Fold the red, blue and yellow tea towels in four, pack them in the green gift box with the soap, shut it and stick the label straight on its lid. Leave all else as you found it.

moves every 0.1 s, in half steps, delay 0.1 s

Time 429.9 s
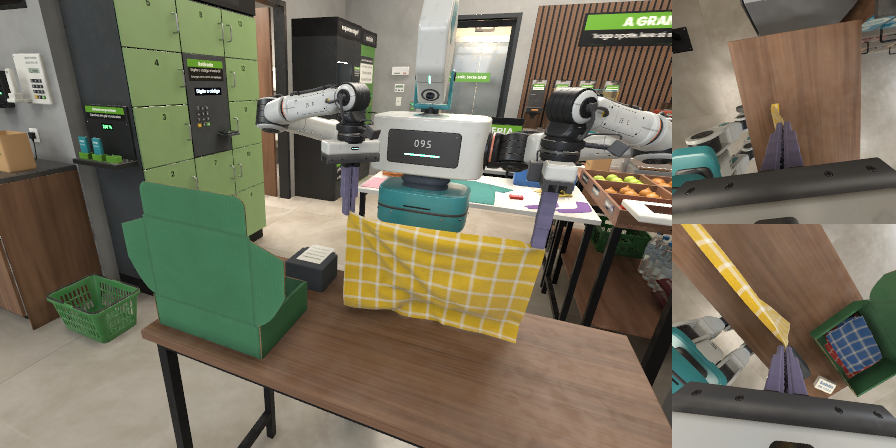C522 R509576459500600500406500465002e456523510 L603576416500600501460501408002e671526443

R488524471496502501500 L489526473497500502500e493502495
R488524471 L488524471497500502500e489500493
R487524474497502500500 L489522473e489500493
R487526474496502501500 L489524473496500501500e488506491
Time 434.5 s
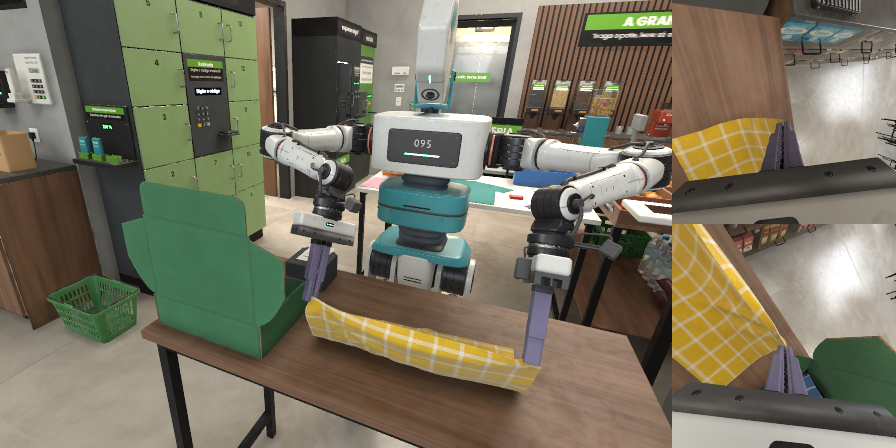C522 R488607411482588457412465466002e459540502 L583607368482589458465454419002e659538434

R503504510502492506500e497490505 L511504527
R503504510502490506500 L513506533500498503500
R503504510504490505500 L513504533501498502500e523494513
R501506512504490505500 L513506533501498502500
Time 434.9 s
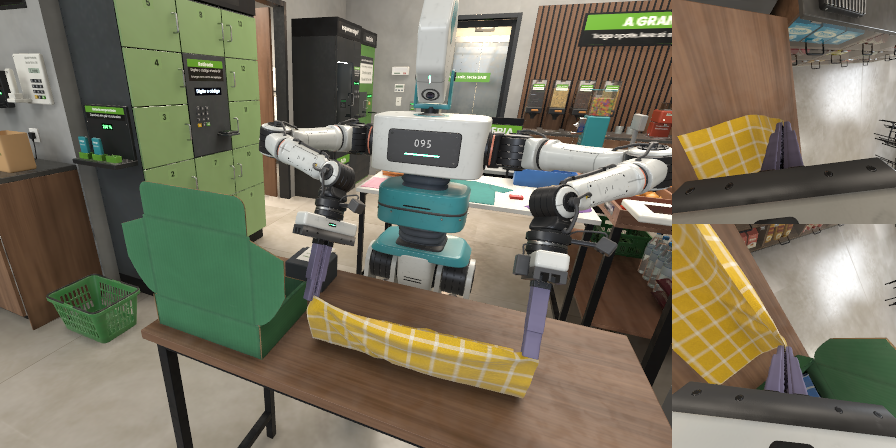C522 R489608413481588457416463460002e459539503 L585608375481588457467453418002e665538437

R503504510502490506500 L512504531501496502500
R504504512502490506500 L513504533501496502500
R503504513501490504500 L512506531
R505510516501492504500 L509510528498498501500
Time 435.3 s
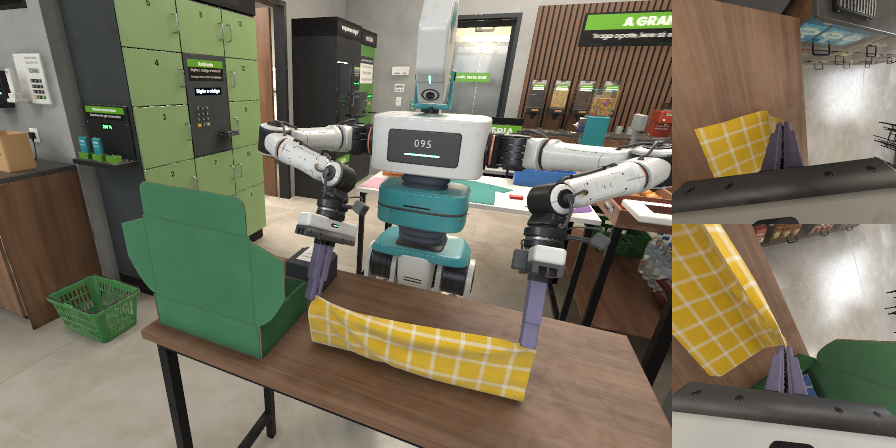C522 R490609415481588457421460454002e458538504 L588609381481588457469453417002e668538439

R508514519499492506500 L510514525
R507516522499492506500 L510516523497500502500
R508516524499492506500 L507516522
R508516524499492506500 L507516522496500501500
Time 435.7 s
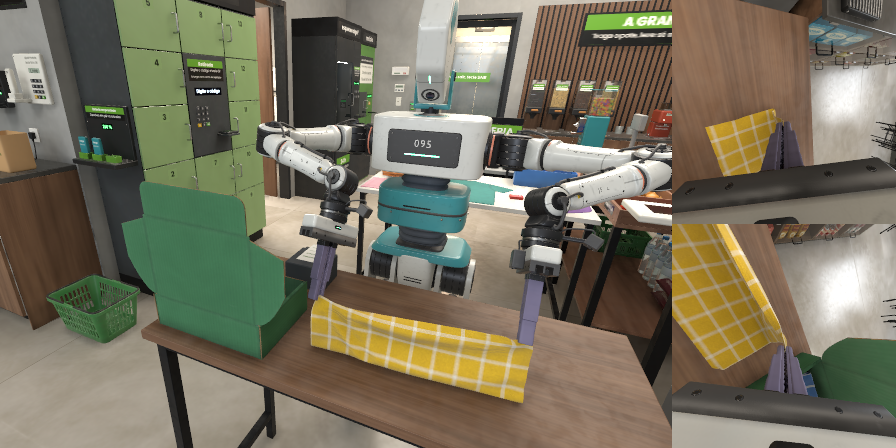C522 R491612421480587455426456449002e456539506 L590612387480587455470451418002e673540442

R508516524499492506500 L507516522
R507516522499492506500 L508516524497500502500
R507516522499492506500 L510516523
R508516524499492506500 L510516523497500502500
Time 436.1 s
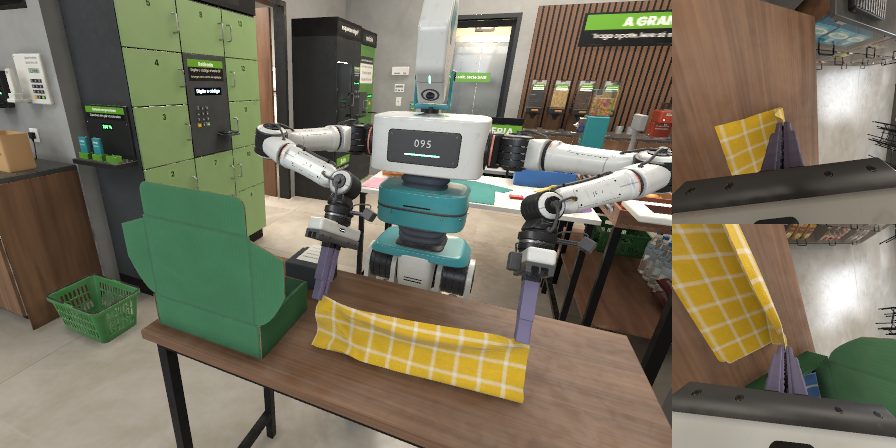C522 R493615425479586453431453445002e455540508 L592616392479586453471449419002e676542444

R508518524499492506500 L507516522496500501500
R506518521498494504500 L506518521
R506518518498494504500 L508518519498500501500
R506520518499494506500 L508520519497500502500
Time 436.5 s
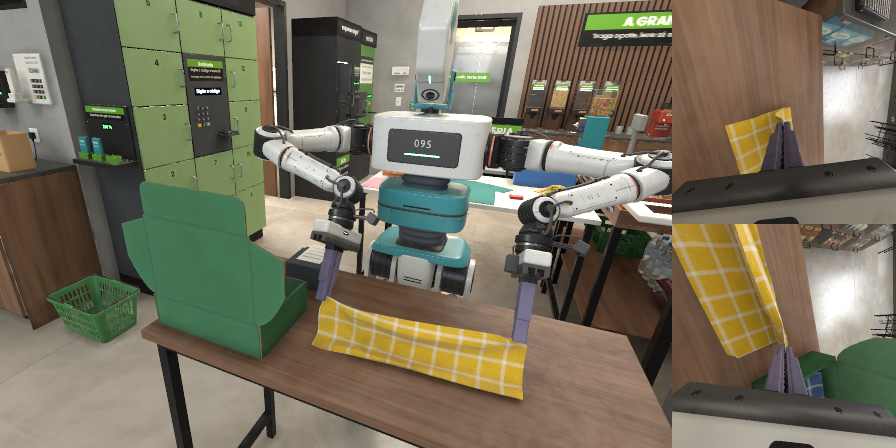C522 R495620430479584451436450442002e453542510 L594620397479584451471446421002e679544447

R508520519499494506500 L506520518496500501500
R508520519498494507500 L506520518496500501500
R505520519497494505500 L508520517
R506520518498494504500 L508520519497500502500
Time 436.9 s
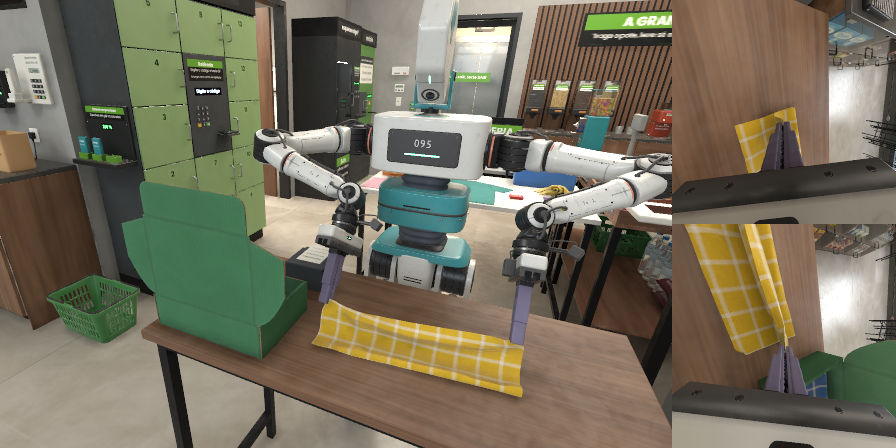C522 R496624434477583449441446440002e453544510 L595624401478583448472444422002e680546448

R506520518499494506500 L508520519497500502500
R508520519499494506500 L506520518496500501500
R506518518498494504500 L505518516496500501500
R504516515498494504500 L507516515
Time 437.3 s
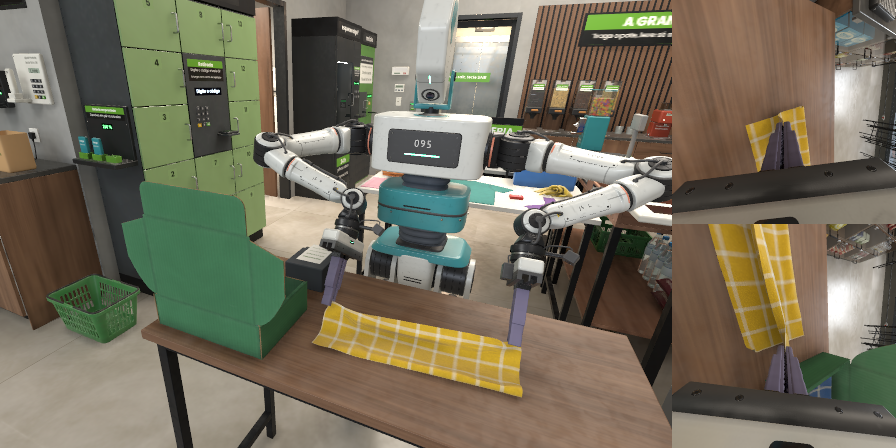C522 R498628439477581446446443438002e453547511 L597629405477581446473441424002e682548450

R504514512501496504500 L504514512
R504514512501496504500 L503514510
R505514509 L503514510498500501500
R503514510500496503500 L504514512
